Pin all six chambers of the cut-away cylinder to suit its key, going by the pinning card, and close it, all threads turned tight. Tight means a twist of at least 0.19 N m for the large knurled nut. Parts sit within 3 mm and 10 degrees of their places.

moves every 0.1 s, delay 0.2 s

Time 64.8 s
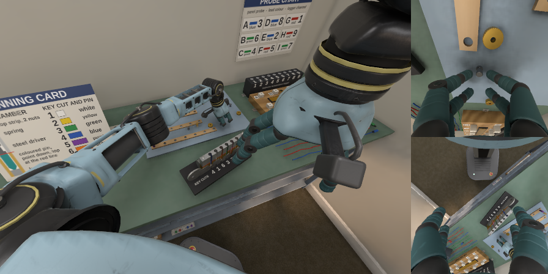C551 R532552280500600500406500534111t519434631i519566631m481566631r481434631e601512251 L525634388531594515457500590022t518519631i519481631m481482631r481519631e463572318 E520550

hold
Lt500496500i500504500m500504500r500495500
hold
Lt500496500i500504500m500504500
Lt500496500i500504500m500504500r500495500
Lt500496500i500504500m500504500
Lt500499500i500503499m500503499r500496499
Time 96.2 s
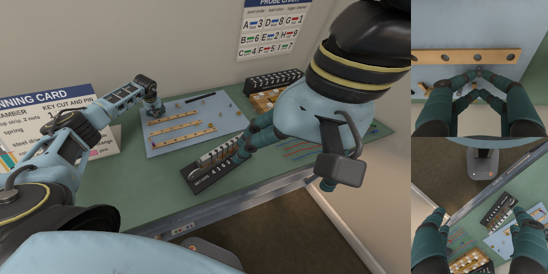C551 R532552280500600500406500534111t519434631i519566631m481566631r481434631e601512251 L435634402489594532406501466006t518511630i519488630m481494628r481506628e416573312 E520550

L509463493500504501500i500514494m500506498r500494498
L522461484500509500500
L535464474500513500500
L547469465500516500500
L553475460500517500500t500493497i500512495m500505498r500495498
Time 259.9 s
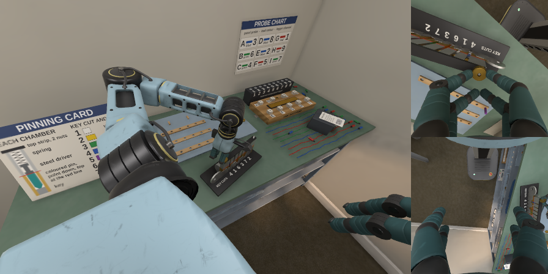C547 R557554250500600500449500586111t519434631i519566631m481566631r481434631e593514184 L517620336493600505441500419019t519517631i519482631m481492628r481509628e446553345 E559547

L507499502500556500500
L504499500500533500500t500493498i500512496m500502499r500498499
Lt500492497i500515494m500504498r500496498
Lt500491497i501516494m500505498r500495498
hold
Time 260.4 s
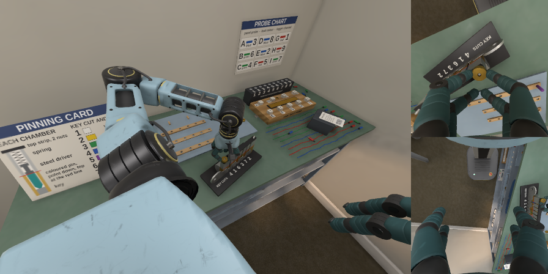C547 R557554250500600500449500586111t519434631i519566631m481566631r481434631e593514184 L520620338500600508400500495019t519518631i519482631m481492628r481510628e446552345 E559547

hold
Lt500494498i500511496m500502499r500498499
Lt500498500i500504499m500501500r500499500
Lt500501500i500499500m500499500r500501500
Lt500503500i500497500m500497500r500503500
Lt500505500i500495500m500495500r500505500
hold
Lt500502500i500498500m500492502r500507502
Lm500490503r500508503
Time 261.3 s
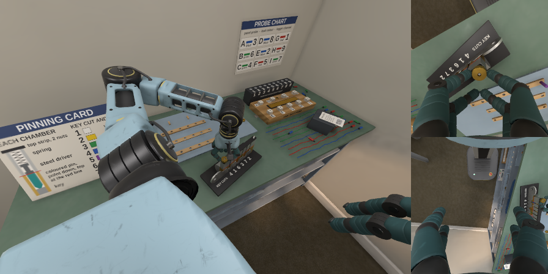C547 R557554250500600500449500586111t519434631i519566631m481566631r481434631e593514184 L520620338500600508400500500026t519521631i519479631m481491627r481510627e446552345 E559547

L499499499500498500500m500491503r500508503
L497499499500487500500m500493502r500506502
L495498498500474500500r500504501
L493498496500454500500m500497501
L491498495500438500500r500502500
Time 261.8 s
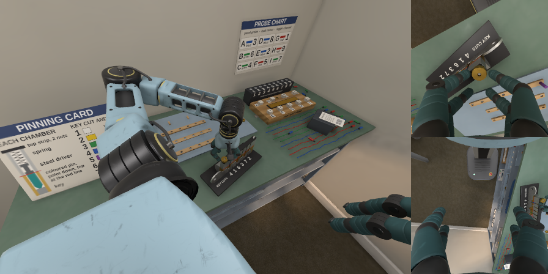C547 R557554250500600500449500586111t519434631i519566631m481566631r481434631e593514184 L520620338500600508400500496030t519523631i519477631m481480630r481520631e446552345 E559547

L491499493500427500500
L491499491500422500500
L493499489500420500500
L495499488500420500500
L497500487500420500500
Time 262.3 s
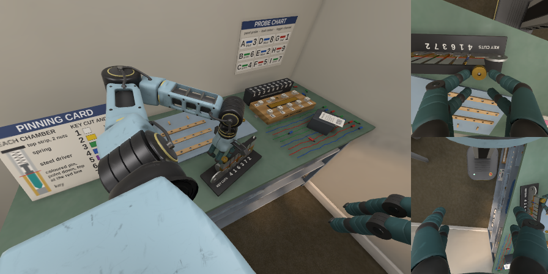C547 R557554250500600500449500586111t519434631i519566631m481566631r481434631e593514184 L517620337494600506425500433030t519523631i519477631m481478631r481523631e446552345 E559547

L500500487500420501500
L502500487500420501500
L505499488500419500500
L507499490500419500500
L509499492500419500500
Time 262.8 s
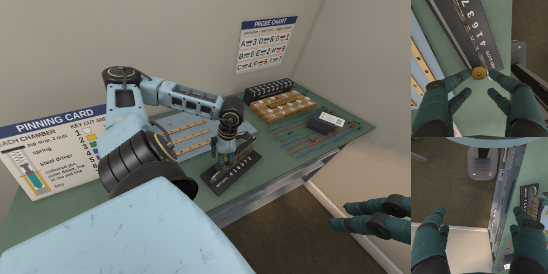C547 R557554250500600500449500586111t519434631i519566631m481566631r481434631e593514184 L516620332492600498526500403030t519523631i519477631m481478631r481523631e446553345 E559547

L510499494500420500500
L511499496500420500500
L511499499500420500500
L511499501500420500500
L510499504500419499500
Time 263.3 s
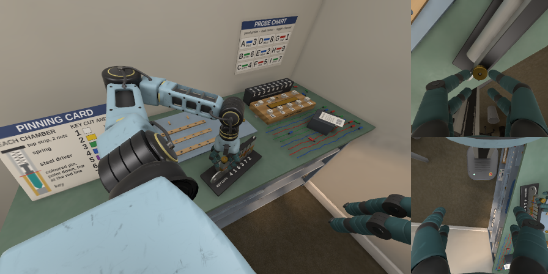C547 R557554250500600500449500586111t519434631i519566631m481566631r481434631e593514184 L519620329498600492598500480030t519523631i519477631m481477631r481523631e446552345 E559547

L509499506500419499500
L507499508500419499500
L504499509500420500500
L502499510500420500500
L500500510500420500500
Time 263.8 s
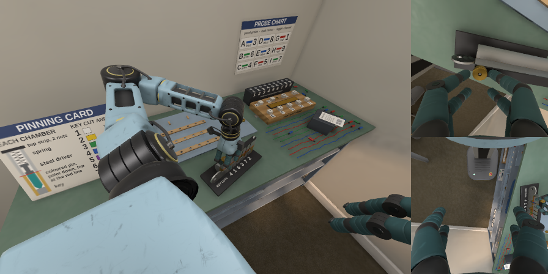C547 R557554250500600500449500586111t519434631i519566631m481566631r481434631e593514184 L524620331507600495553500585030t519523631i519477631m481477631r481523631e446552345 E559547

L497500510500420500500
L495501509500424499500
L495500506500444499500
L497500503500467500500
hold
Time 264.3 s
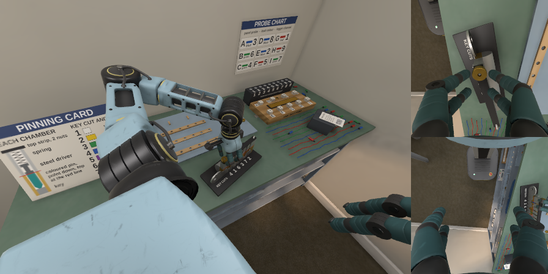C547 R557554250500600500449500586111t519434631i519566631m481566631r481434631e593514184 L524620335507600503458500591030t519523631i519477631m481477631r481523631e446552345 E559547

hold
hold
hold
Lt500495500i500506500m500506500r500496500
hold
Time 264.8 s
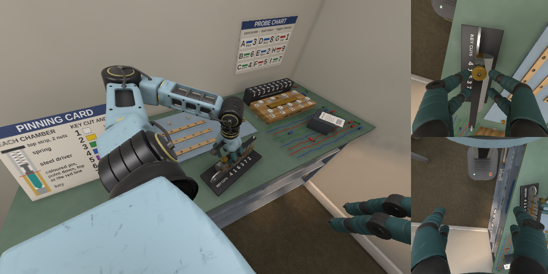C547 R557554250500600500449500586111t519434631i519566631m481566631r481434631e593514184 L523620337506600506427500568030t519523631i519477631m481477631r481523631e446552345 E559547

Lt500495500i500506500m500506500r500496500
Lt500496500i500501500r500496500
Lt500497499i500507498m500505498r500496499
Lt500491496i500516493m500514494r500487495
L500499498501502500500t500486493i500524489m500520490r500481491
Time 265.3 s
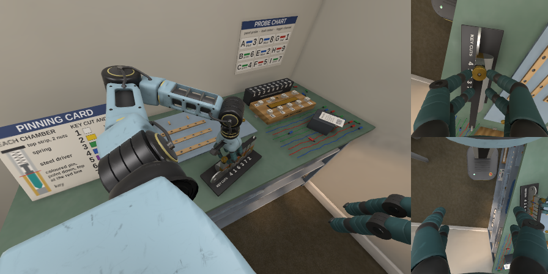C547 R557554250500600500449500586111t519434631i519566631m481566631r481434631e593514184 L523620337506600506427500568021t519518631i519481632m481484631r481518631e446552345 E559547

L501499497501512500500t500488495i500521491m500514493r500486494
L502499495500526500500i500519492m500506497r500494497
L503499492500546500500t499489496m500505498r500495498
L503499490500562500500
L502499488500573500500
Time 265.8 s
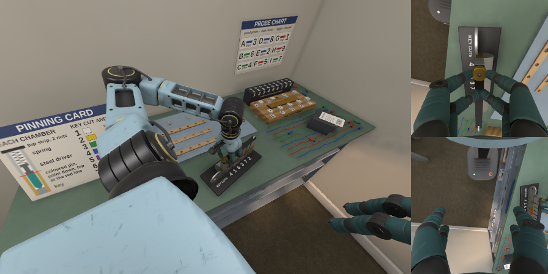C547 R557553250500600500449500586111t519434631i519566631m481566631r481434631e593514184 L524620336506600505439500579018t519517630i519482631m481495626r481507627e446552345 E559547

L500499487500578500500
L498499487500580500500
L495499487500580499500
L493499488500580499500
L491498490500580500500
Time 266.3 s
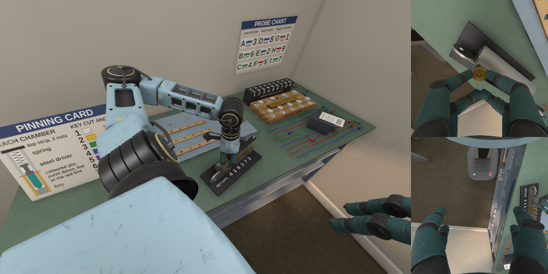C547 R557553250500600500449500586111t519434631i519566631m481566631r481434631e593514184 L524620332508600497534500594018t518517630i519483631m481495626r481508627e446552344 E559547

L489498492500581500500
L488499494500581500500
L488499497500581500500
L488499499500580500500
L488499502500580500500
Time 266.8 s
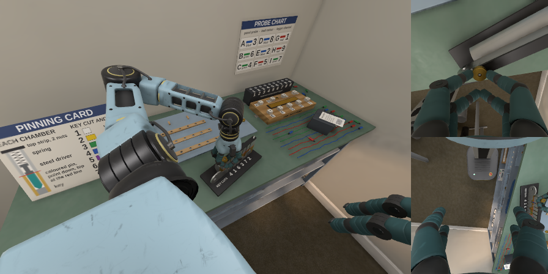C547 R557553250500600500449500586111t519434631i519566631m481566631r481434631e593514184 L521620329502600491597500523018t518517630i519483631m481495627r481508627e446552344 E559547

L489498504500580500500
L491498506500580500500
L492498508500580500500
L495499509501580499500
L497499510501581499500i499518493
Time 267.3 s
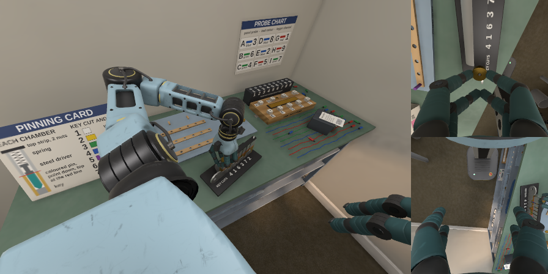C547 R557554250500600500449500586111t519434631i519566631m481566631r481434631e593514184 L516620331492600495556500417018t518517630i519483631m481495626r481508627e446553345 E559547

L500498510501581500500
L502498509500581500500
L505498508500580500500i499518493
L507498507500580500500i499519493
L509498505501580500500t500490497i499518493m500505498r500495498
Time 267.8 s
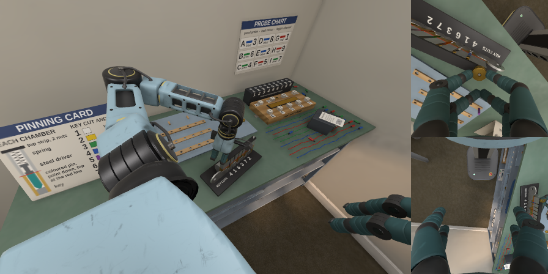C547 R557553250500600500449500586111t519434631i519566631m481566631r481434631e593514184 L516620335492600503461500408019t518517630i519482631m481495626r481508627e446553345 E559547

L509498503501577500500i498518493m500504498
L507498501501556500500i498518493r500496499
L504499500500533500500i498517493
Lt500491497i498516494m500503499r500497499
Lt500492497i498515494m500502499r500498499
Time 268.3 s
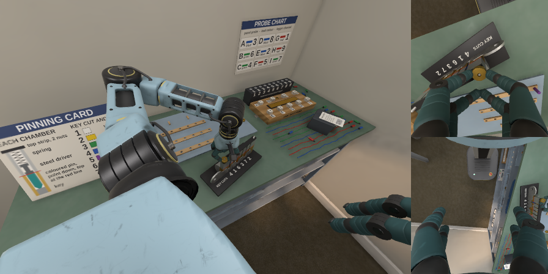C547 R557553250500600500449500586111t519434631i519566631m481566631r481434631e593514184 L520620337499600509400500492019t518517631i519482631m481495627r481508627e446552345 E559547

Li498515494m500501499
Li498514494r500499499
Lt500494498i498511496m500501499
Lt500498499i499504499m500501500r500499500
Lt500501500i500499500m500499500r500501500
Lt500503500i500497500m500497500r500503500
Lt500505500i500495500m500495501r500505501
hold
Lt500502500i500498500m500491502r500507502
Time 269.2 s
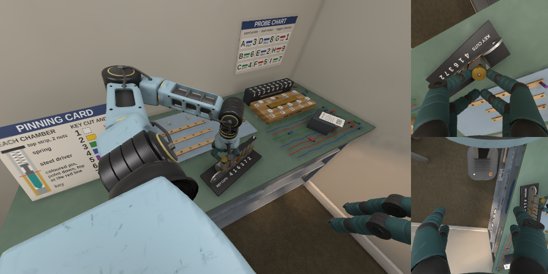C547 R557554250500600500449500586111t519434631i519566631m481566631r481434631e593514184 L520620338500600509400500499023t519519631i519480631m481493627r481509627e446552345 E559547

Lm500490502r500508502
L499499498500498500500m500490502r500508502
L498498498500487500500m500493502
L495497498500474500500m500495502r500504502
L493498497500454500500r500502501
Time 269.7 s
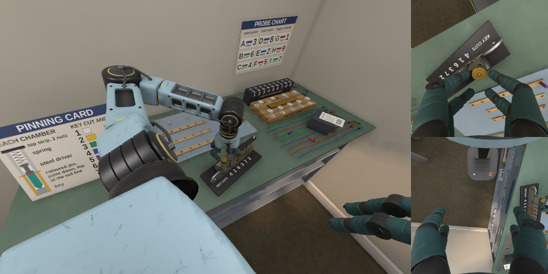C547 R557554250500600500449500586111t519434631i519566631m481566631r481434631e593514184 L520620338500600508400500499030t519523631i519477631m481484629r481518629e446552345 E559547

L491498495500438500500
L490499493500427500500r500501500
L491499491500422500500
L493499489500421500500
L495499488500420500500
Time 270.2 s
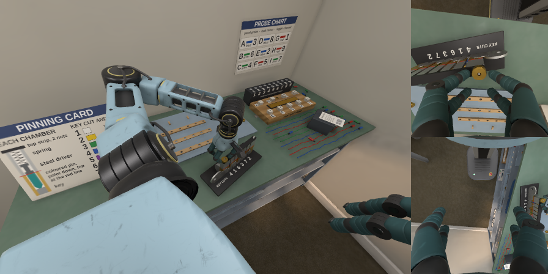C547 R557554250500600500449500586111t519434631i519566631m481566631r481434631e593514184 L518620337495600507419500441030t519523631i519477631m481478631r481522631e446552345 E559547

L497499487500420500500
L500500487500420500500
L502500487500420500500
L505500488500420500500
L507499490499420500500
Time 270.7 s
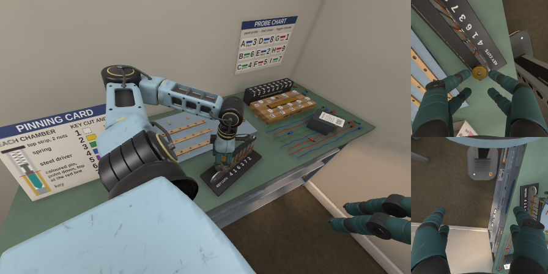C547 R557554250500600500449500586111t519434631i519566631m481566631r481434631e593514184 L516619333492600500504500400030t519523631i519477631m481477631r481523631e446552345 E559547

L509499492499420500500
L510499494499419500500
L511499496500419500500
L511499499500420500500
L511499501500420500500
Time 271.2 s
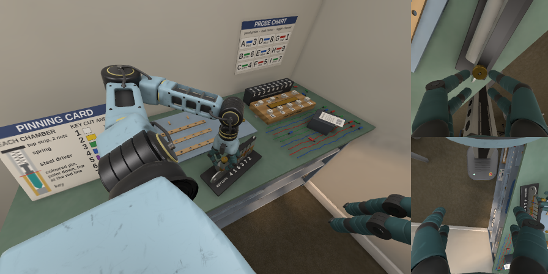C547 R557554250500600500449500586111t519434631i519566631m481566631r481434631e593514184 L519620329498600492595500469030t519523631i519477631m481477631r481523631e446552345 E559547

L510499504500420500500
L509499506500420500500
L507499508500420500500
L505499509500420499500
L502499510500420499500
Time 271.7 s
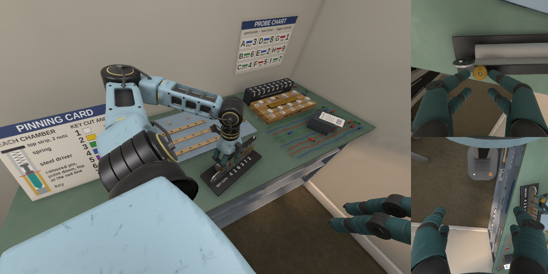C547 R557554250500600500449500586111t519434631i519566631m481566631r481434631e593514184 L523620330506600494571500571030t519523631i519477631m481477631r481523631e446552345 E559547

L499500510500420500500
L497500510500419500500
L495501509500423500500
L496501506500444499500
L497500503500468500500
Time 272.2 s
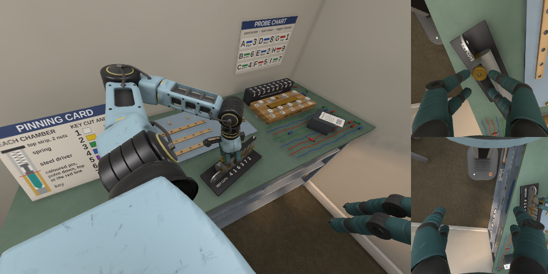C547 R557554250500600500449500586111t519434631i519566631m481566631r481434631e593514184 L524620334508600502480500598030t519523631i519477631m481477631r481523631e446551345 E559547

hold
L499499499500496500500
hold
hold
Lt500496501i500506500m500505500r500495500
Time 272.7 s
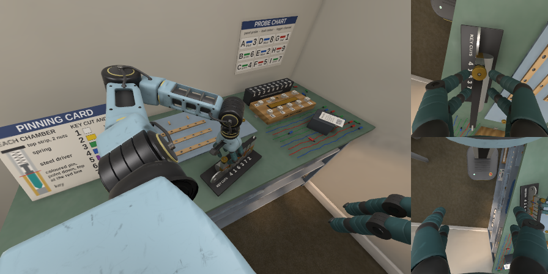C547 R557554250500600500449500586111t519434631i519566631m481566631r481434631e593514184 L523620337506600506428500569030t519523631i519477631m481477631r481523631e446552345 E559547

hold
Lt500495500i500506500m500505500r500495500
Lt500499499i500502499m500502499r500499499
Lt500493497i500511495m500510496r500490496
Lt500487495i500520491m500518492r500482492
